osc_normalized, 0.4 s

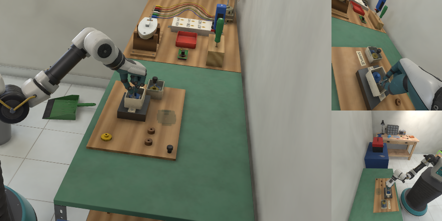R 586 -289 97, 11 0 -99, 99 5 11, 0, tips 16 39 124, 17 55 125, 7 45 63, -10 43 56, -22 41 51. Base. Camera 52 -1354 791, 45 71 -54, 87 -48 9

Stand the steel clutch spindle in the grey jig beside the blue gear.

[0.002, -0.002, -0.038, 0.000, 0.000, 0.000, 1.00, -0.005, -0.025, 0.010, -0.004, 0.030, 0.011, 0.000, 0.000, 0.000, 0.000, 0.000, 0.000, 0.000, 0.000, 0.000, 0.000, 0.000, 0.000]
